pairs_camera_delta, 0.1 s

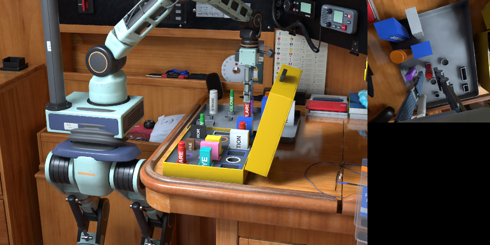R 238 -100 2084, 1 94 34, -26 33 -91, 33. Base. Camera 720, -1 -94 -34

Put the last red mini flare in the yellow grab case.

position x=+0 y=+6 z=+2 rotation rx=+0.0 ry=+0.0 rz=-0.1
